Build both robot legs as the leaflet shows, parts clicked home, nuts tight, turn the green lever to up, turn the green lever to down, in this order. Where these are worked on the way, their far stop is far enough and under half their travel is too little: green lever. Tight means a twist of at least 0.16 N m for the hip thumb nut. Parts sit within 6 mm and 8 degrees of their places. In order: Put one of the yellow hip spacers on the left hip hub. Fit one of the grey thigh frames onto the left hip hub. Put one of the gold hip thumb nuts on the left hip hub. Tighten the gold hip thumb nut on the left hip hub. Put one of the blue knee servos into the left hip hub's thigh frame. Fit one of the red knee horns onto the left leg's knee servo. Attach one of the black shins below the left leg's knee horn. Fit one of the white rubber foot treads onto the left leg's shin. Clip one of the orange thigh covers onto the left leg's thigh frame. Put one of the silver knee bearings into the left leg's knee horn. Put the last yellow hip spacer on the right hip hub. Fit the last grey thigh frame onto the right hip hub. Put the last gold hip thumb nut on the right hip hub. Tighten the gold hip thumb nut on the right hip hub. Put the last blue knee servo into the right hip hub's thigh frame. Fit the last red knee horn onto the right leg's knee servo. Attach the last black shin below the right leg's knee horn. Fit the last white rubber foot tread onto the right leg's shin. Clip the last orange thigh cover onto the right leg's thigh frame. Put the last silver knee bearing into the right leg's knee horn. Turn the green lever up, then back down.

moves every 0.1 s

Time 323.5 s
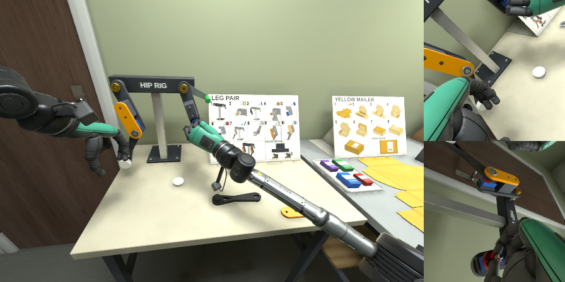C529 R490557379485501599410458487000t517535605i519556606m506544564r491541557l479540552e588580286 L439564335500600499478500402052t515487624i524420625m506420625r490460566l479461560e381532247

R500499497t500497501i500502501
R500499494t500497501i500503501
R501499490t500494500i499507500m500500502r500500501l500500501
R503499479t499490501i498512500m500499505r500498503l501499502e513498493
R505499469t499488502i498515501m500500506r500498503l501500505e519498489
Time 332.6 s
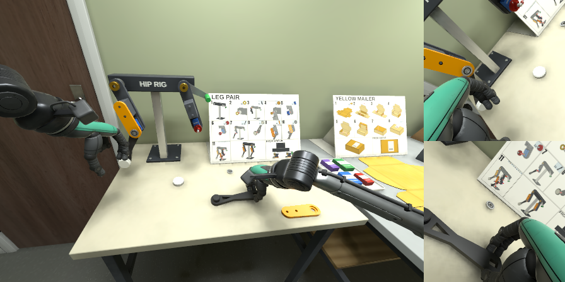C529 R538596343499600509480491598025t515526624i523565625m506566625r490541558l479540552e616561270 L439564335500600499478499402052t515487624i524420625m506420625r490460566l479461560e381532246

R479477498524483499500r499501499l500501499
R475477498526482498500
R472477499527482497500
R471477500527483495500r500501499l500501499
R470477502527484493500
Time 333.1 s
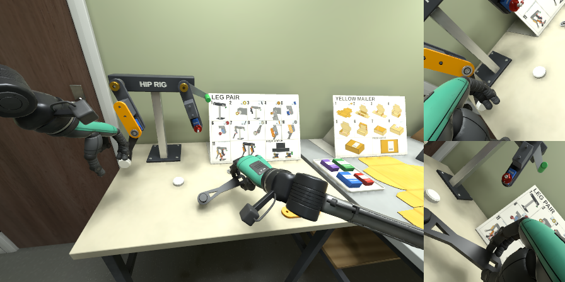C529 R524583345494584553450451572025t515526624i523565625m506566625r490542557l478542551e617562267 L439564335500600499478499402052t515487624i524420625m506420625r490460566l479461560e381532246

R469478503528485492500
R470479504528486491500
R470479505528488489500e487513511
R470480506528489488500e484513513
R470481508528491487500e482514513
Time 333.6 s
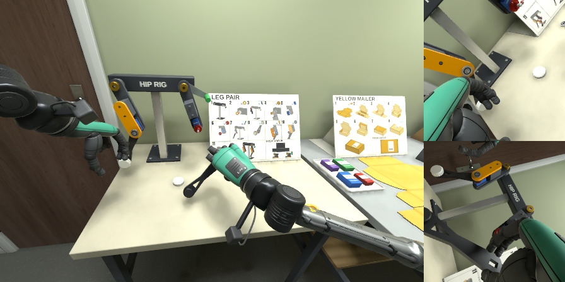C529 R507570349489548587426438526025t515526624i524565625m506566625r490542556l478542551e611570272 L439564335500600499478499402052t515487624i524420625m506420625r490460566l479461560e381532246

R471482511529493487500e480514514
R472483513529494486500
R477488515525496487500
R483491516521498489500
R489494514514499493500
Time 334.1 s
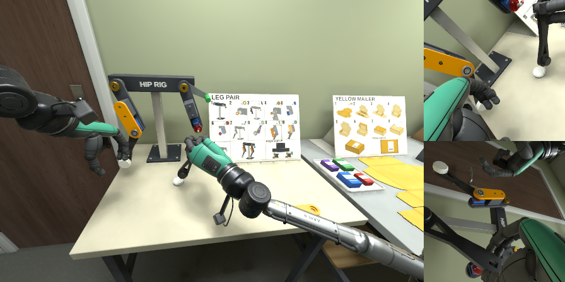C529 R493561357487505599411454491025t515526624i524565625m506566625r490542556l478542551e600576279 L439564335500600499478499402052t515487624i524420625m506420625r490460566l479461560e381532246

R494496511506499497500
R498498507502499499500
hold
hold
hold
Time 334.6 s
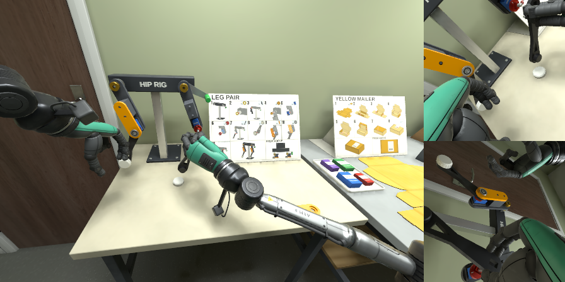C529 R492560360486499599410458487025t515526624i524565625m506566625r490542556l478542551e597577281 L439564335500600499478499402052t515487624i524420625m506420625r490460566l479461560e381532246

R500498508500500502500
R500497516
R500498516499500501500
R500498510
R500499504t504531489m499483493r500501500
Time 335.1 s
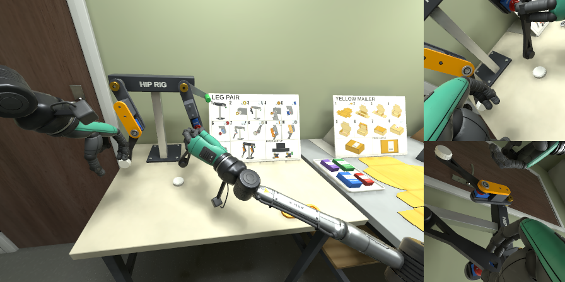C529 R492559366486500599411456488025t515526624i524565625m506566625r490542556l478542551e595578282 L439564335500600499478499402052t515487624i524420625m506420625r490460566l479461560e381532246

hold
hold
R500499500
hold
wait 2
R500499501501499499500
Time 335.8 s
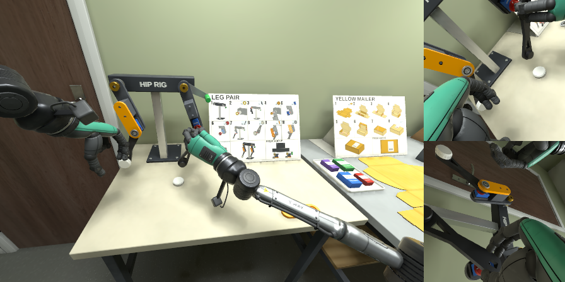C529 R492559367486500599411456488025t516526624i523565625m506566625r490543556l478542551e595578283 L439564335500600499478499402052t515487624i524420625m506420625r490460566l479461560e381532246

R499499502
R500499504501500499500
R499500504
R499500504
R499499504
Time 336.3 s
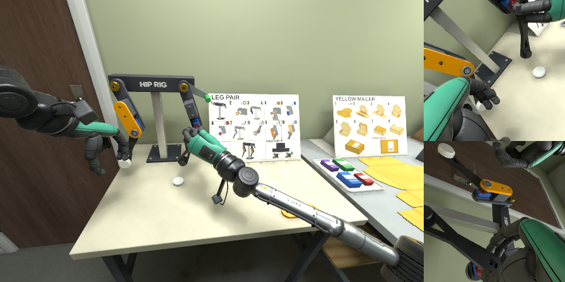C529 R491559368486499599410458487025t516526624i523565625m506566625r490543556l478542551e594578283 L439564335500600499478499402052t515487624i524420625m506420625r490460566l479461560e381532246

R500499504
R500499504
R500499504
R500499504
R499500504
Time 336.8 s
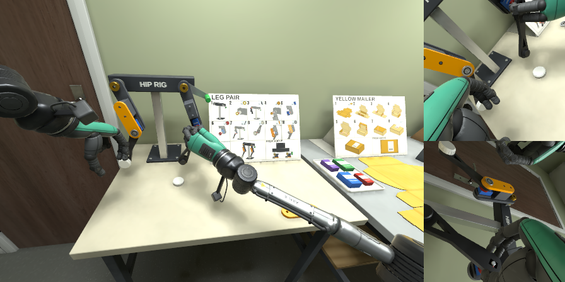C529 R491559371486499599410458486025t516526624i523565625m506566625r490543556l478542551e593578284 L439564335500600499478499402052t515487624i524420625m506420625r490460566l479461560e381532246

R499499504
R499499505
R500499504
R500499504
R500499504
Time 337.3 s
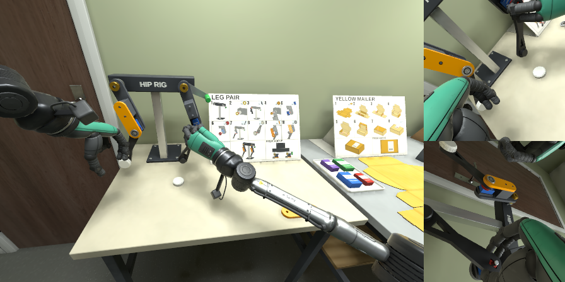C529 R490559373485499599410458486025t516526624i523565625m506566625r490543556l478542551e591578285 L439564335500600499478499402052t515487624i524420625m506420625r490460566l479461560e381532246

R500499505
R500499506
R500500500
hold
hold
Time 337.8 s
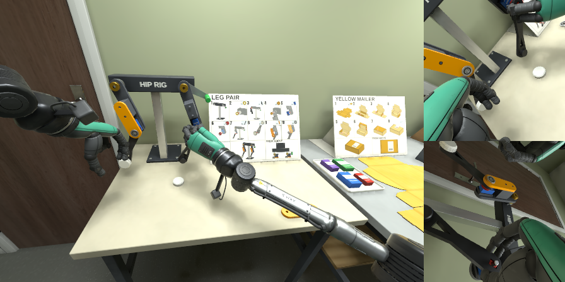C529 R490559373486499599410458487025t516526624i523565625m506565625r490543556l478542551e591578285 L439564335500600499478499402052t515487624i524420625m506420625r490460566l479461560e381532246

hold
hold
hold
R500499504
R500499506
R499499508
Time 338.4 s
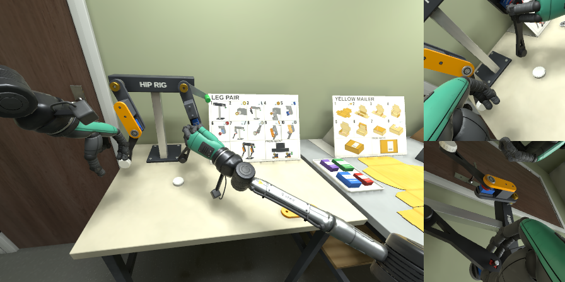C529 R490559373485499599410458486025t516525624i523564625m506565625r490543556l478542551e591579285 L439564335500600499478500402052t515487624i524420625m506420625r490460566l479461560e381532247

R499499510
hold
Rt503533488m499486494
hold
hold
R500499506t501517496i499492498m500493498
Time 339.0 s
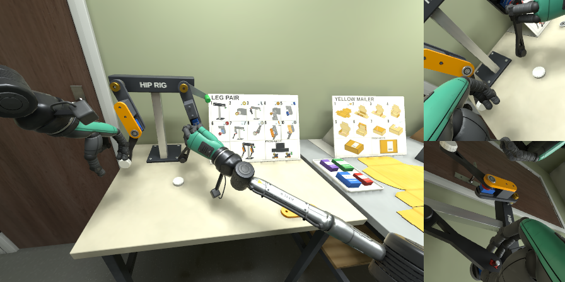C529 R490559374485499599410458486025t516525624i523564625m505565625r490543556l478542551e590579286 L439564335500600500478500402052t515487624i524420625m506420625r490460566l479461560e381532247

R500499504t501500500i500499500m501500500
R500499502t500499500i500501500m500501500
R501500500t500499500i500502500m500502500
R501500496t500499500i500503500m500502500
R502498491500500499500t500498500i500503500m500503500 L501500500500499500500
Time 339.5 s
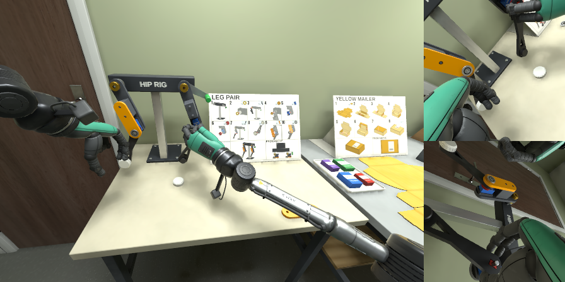C529 R490559372486499599410458487031t516522625i524567625m506568625r490543556l478542551e591579284 L439564335501600499479499402052t515487624i524420625m506420625r490460566l479461560e381532246

R506491482499500495500t500493499i500508500m500508500r500500503l500498503 L504501502500495500500
R512483473498500490500i500510500m500509500r500499504l500499503 L508503505500490500500
R520480471496499484500t499496500r500497505l501498506 L515508510500484500500
R526481472494499478500r500498505l501500504 L521513514500480501500
R528482474493499476500r500500504l500500503 L523516516500478501500
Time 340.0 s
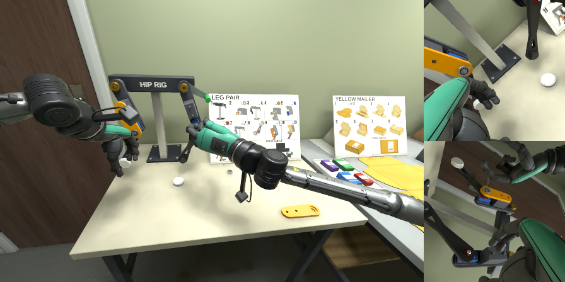C529 R500551358486509599402484487047t515516624i524577625m506577625r490540562l479540557e607555283 L446569340500600499505499400052t515487624i524420625m506420625r490460566l479461560e386531254

R529483477493498477500r500501503l500500502 L523517516501479501500
R528484479494497478500r500500502 L523518516501480500500
R528484480494496479500 L523518516500481500500e529497530
R528485481493496479500r500499501l500500501 L523518516500481501500
R530486482493495478500r500500501 L524518516501480501500
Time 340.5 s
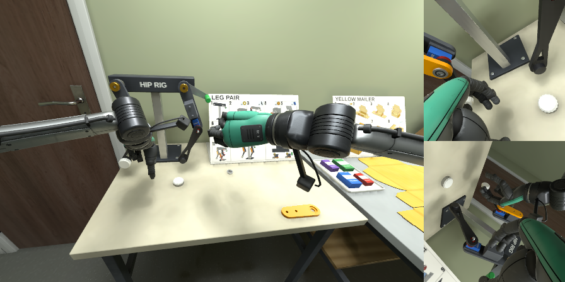C529 R516544347487525596405523481047t515516625i524577625m506577625r490540565l478540559e618532270 L459579349500600499542499409052t515487624i524420625m506420625r490460566l479461560e401530271

R531487482493493476500r500500501l500499501 L524520516501479500500
R533486482493492475500 L524520517500479500500
R540486480492490470500l501499501 L524522518500477500500
R548487477490486465500 L524522517500476500500
R551490477489483463500 L518516511501482500500
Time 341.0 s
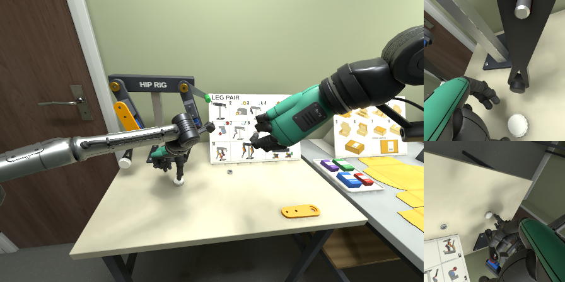C529 R538538335486546588437564456047t515516625i524577625m506577625r490540566l479539560e622528262 L471590358500600499575499434052t515487624i524420625m506420625r490460566l479461560e424536285

R550496481489481463500 L510510505501490501500
R546505486489480464500e495488504 L503504502501495500500
R542513492489479466500
R532523499491482472500 L499499500500500500500
R521531505493486479500
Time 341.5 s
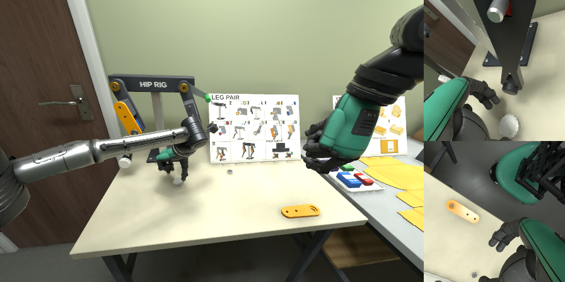C529 R559546329488568573500573432047t515516625i524577625m506577625r490540566l479539560e621525263 L473592359500600500580500439052t515487624i524420625m506420625r490460566l479461560e430538287

R511527507496492488500
R503518505
R500508502
hold
hold
hold
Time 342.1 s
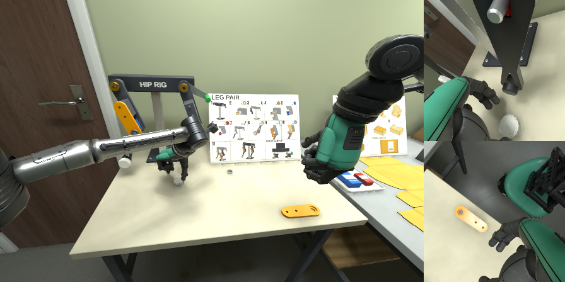C529 R561553330489570570509571430047t515516625i524577625m506577625r490540566l479539560e621526264 L473592359500600500579500439052t515487624i524420625m506420625r490460566l479461560e430538287

L502506498e502500501
L504512497e503502501
L504514498
L501514499
L500508500
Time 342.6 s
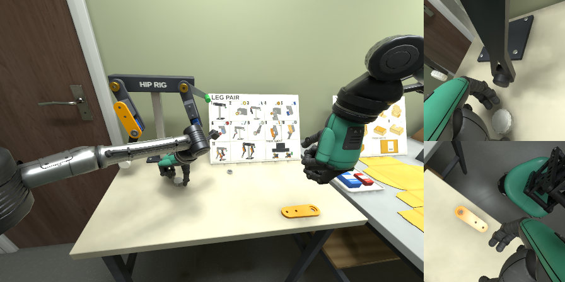C529 R561553331490570570508571430047t515516625i524577625m506577625r490540566l479539560e620526264 L474598359500600500579500439052t515487624i524420625m506420625r490460566l479461560e431540287

L500502500
hold
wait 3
L499502500
L499504500
L500505500
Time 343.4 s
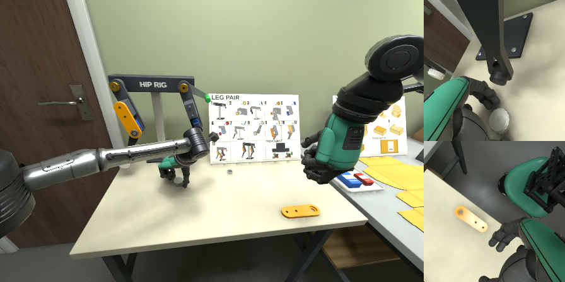C529 R561553331490570570509571430047t515516625i524577625m506577625r490540566l479539560e621526264 L474599359500600500579500439052t515487624i524420625m506420625r490460566l479461560e431540287

L500505500
L500499499m500499500
hold
hold
L500500500
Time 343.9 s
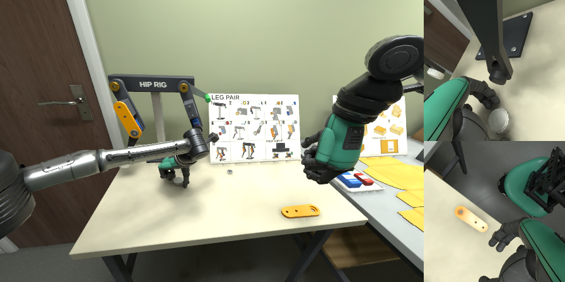C529 R561553330490570570509571430047t515516625i524577625m506577625r490540566l479539560e621527264 L474599359500600500579500439052t515487624i524420625m506420625r490460566l479461560e431541287

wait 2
Lt500496500i500504500m500504500
L501499500t500495500i500505500m500505500
Li500505500
Lt500496500i500505500m500505500
Lt500497500i500505500m500505500
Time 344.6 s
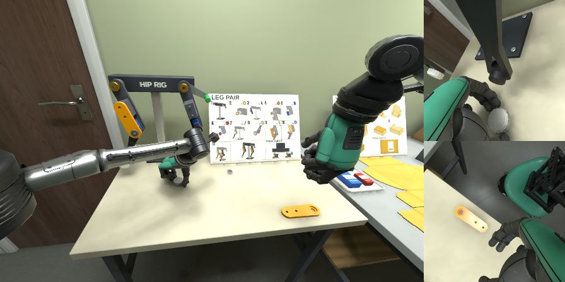C529 R561553330490570570508571430047t515516625i524577625m506577625r490540566l479539560e621527264 L474599359500600500579500439042t515482624i524426625m506425625r490460566l479461560e431541287

Lt500497500i500505500m500505500
Lt500497500i500504500m500505500
L500499499t500497500i500504500m500505500
Lt500496500i500505500m500505500
Lt500501500i500505500m500499500
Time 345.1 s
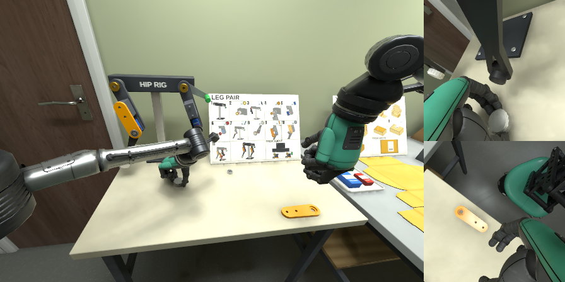C529 R561553330490570570509571430047t515516625i524577625m506577625r490540566l479539560e621526264 L474599358500600500579500439033t515480624i524432625m506432626r490460566l479461560e431541287

Lt500494499i499502499m500502499
Lt501485497i499504498m500506497r500500497l501499498
Lt501484497m500507498
Lt501487498i499505499m500506498r500500497l501500497
Lt501487498i499507499m500507498r500500497l500500497
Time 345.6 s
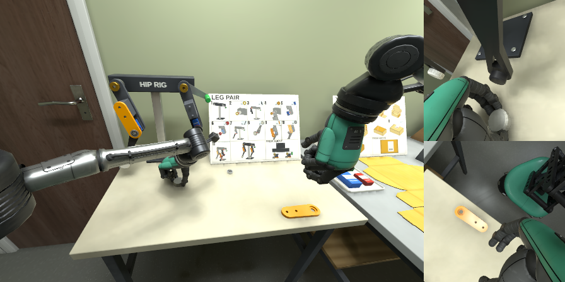C529 R561553330490570570509571430047t515516625i524577625m506577625r490540566l479539560e621526264 L474599358500600500579500439029t515477624i524433625m506432625r490460563l479460557e431541287

hold
Lt501486497i499509498m500509498r500500497l500500498
Li499508498r500500497l501499498
hold
Lr500499497l500499498
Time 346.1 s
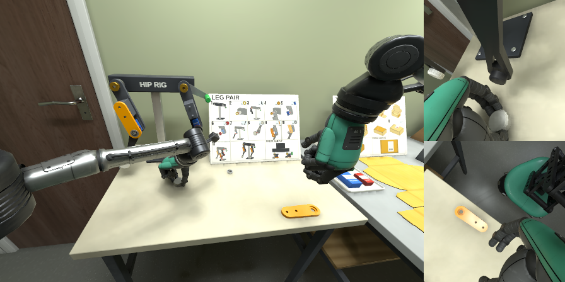C529 R561553330490570570509571430047t515516625i524577625m506577625r490540566l479539560e621526264 L474599358500600500579500439027t515477624i524434625m506434625r490460559l479460553e431541287

hold
hold
Lr500499499l500499498
hold
hold
Lr499499499
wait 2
L500491497
L501481491
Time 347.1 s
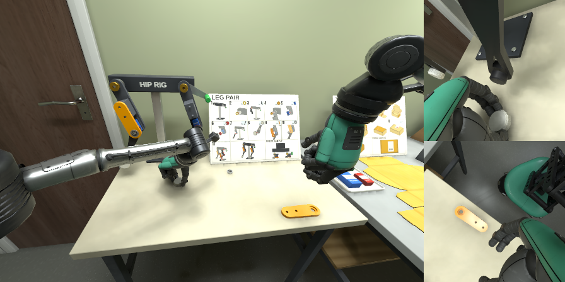C529 R561553330490570570509571430047t515516625i524577625m506577625r490540566l479539560e621526264 L474598358500600500579500439027t515476624i524435625m506434625r490458556l478458551e430540287

L502466481
L503454472t501485496r500499500
L504447466t501484496m499507497e487469493
L505446463t501482495i499508498m499509496e490454489
L505453464t501480494i499509497m499510496e495449486
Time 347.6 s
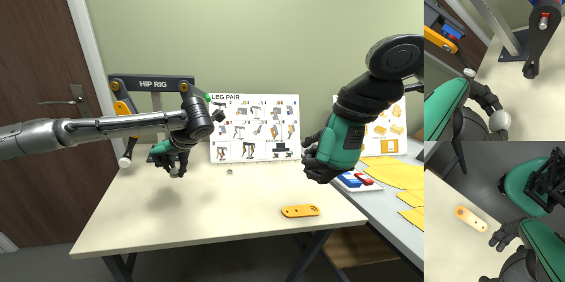C529 R561552330490570570509571430047t515516625i524577625m506577625r490540566l479539560e621526264 L476574343500600501579500439026t515476624i524435625m506435625r490457556l478458551e424525283

Re500498499 L504464468e497454484
L503481477e499470488
L501496486t501481495e500486494
L500501494e499494497
hold
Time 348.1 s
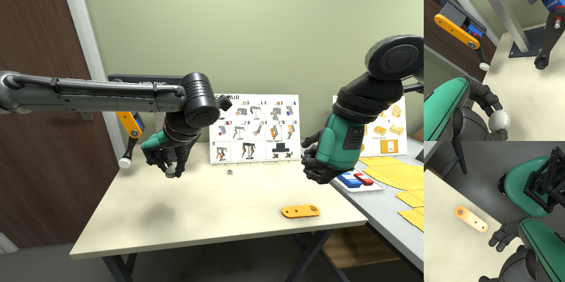C529 R561553331490570570508571430047t515516625i524577625m506577625r490540566l479539560e621526264 L477565333500600501579500439025t515475624i524435625m505435625r490457556l478458551e422512278

hold
hold
hold
L500500500499501501500
L501502501499503501500
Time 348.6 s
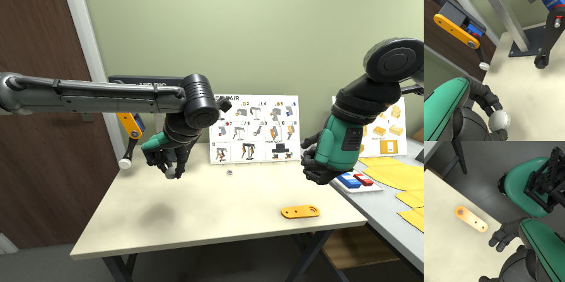C529 R561553331490570570509571430047t515516625i524577625m506577625r490540566l479539560e621526264 L477565333500600499579500439025t515475624i524435625m505435625r490457556l478458551e422512278

L502504502498506500500
L502506502497510500500e495507501
L503507503496513500500e493511502
L504509504495515500500e494513503
L504510505494518501500e495511502
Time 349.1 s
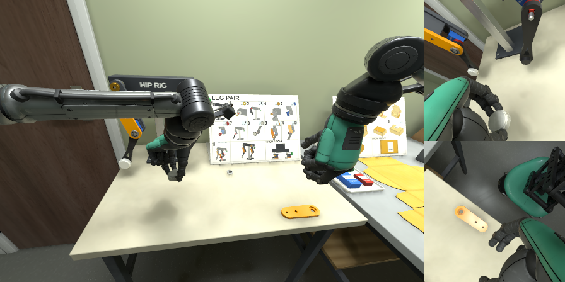C529 R561553331490570571508571430047t515516625i524577625m506577625r490540566l479539560e621526264 L479569334499600493565496425025t515475624i524435625m505435625r490457556l478458551e421516279

L504512505493520502500e495514503
L504512506492522502500e496517504
L503513506492524504500e497517504
L503513506491525505500e500515504
L503514507490527507500e503515505
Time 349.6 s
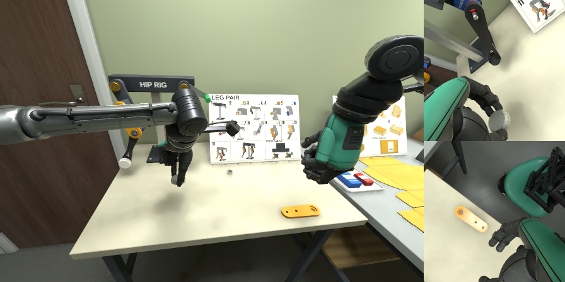C529 R561553331490570570509571430047t515516625i524577625m506577625r490540566l479539560e621526264 L480576337486597480529485406025t515475624i524435625m505435625r490457556l478458551e420524281

L503513508490528508500e507513506
L502513508491529510500e508514506
L501513508492531513500e510513506
L500513508492533515500e512511506
L500513509493535518500e513511506
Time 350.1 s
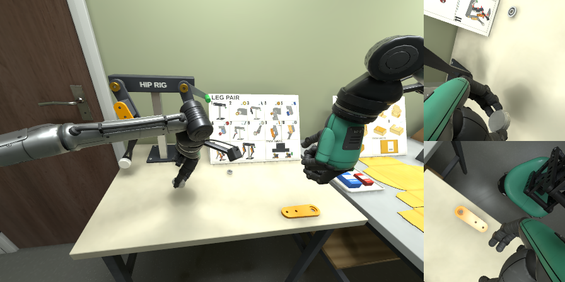C529 R561553331490570570509571430047t515516625i524577625m506577625r490540566l479539560e621526264 L480583341453586480480468408025t515475624i524435625m505435625r490457556l478458551e425531284

L499512511495537520500e511512505
L498511511498539522500e506513503
L497511512502541524500e499515501
L496510512506542524500e490519498
L496508512509543523500e480524494
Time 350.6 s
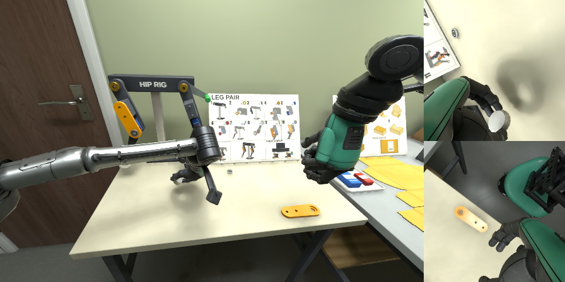C529 R561553330490570570508571430047t515516625i524577625m506577625r490540566l479539560e620526264 L477588350423557527440448440025t515475624i524435625m505435625r490457556l478458551e426539286

L496505512512542520500e472528489
L496505511514539517500e467532484
L496503510515536514500e465533480
L497501508514532510500e467533476
L498500506513527507500e471531474
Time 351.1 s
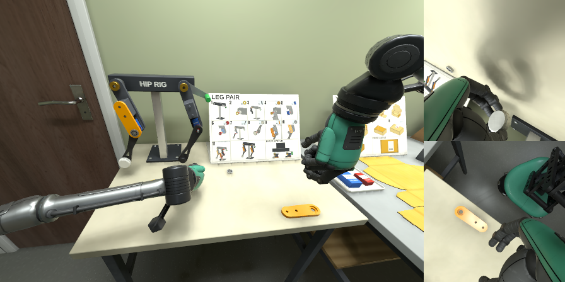C529 R561553330489570570509571430047t515516625i524577625m506577625r490540566l479539560e621526264 L477589357451522584426438474025t515475624i524435625m505435625r490457556l478458551e409556276

L498498504512522505500e477525476
L499499501510518504500e482521479
L499498501508515503500e487517482
L500498501507512502500e490513485
L500499500505508501500e493509488
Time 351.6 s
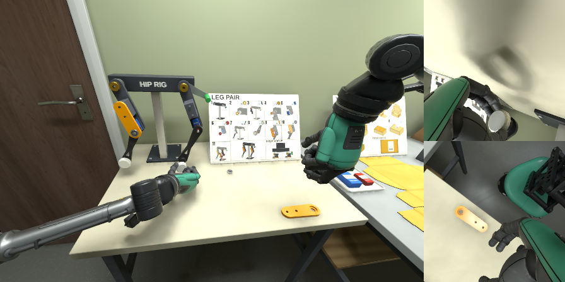C529 R561552330489570570508571430047t515516625i524577625m506577625r490540566l479539560e621526264 L478587359481504598425435488025t515475624i524435625m505435625r490457556l478458551e400566266

L500499499504506500500
Le497504495
L500500500501501500500
hold
hold
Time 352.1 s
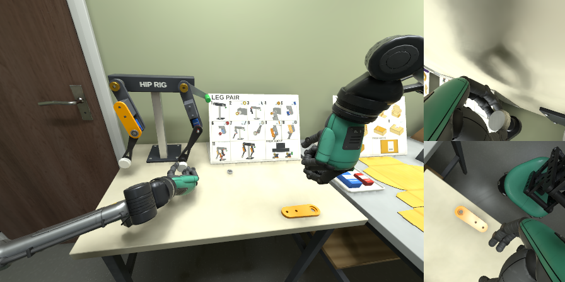C529 R561553330490570570508571430047t515516625i524577625m506577625r490540566l479539560e621526264 L478587359486500599424436489025t515475624i524435625m505435625r490457556l478458551e399568263

hold
L499500506
L499501512t503481495i499509498
L499501512
L499501509
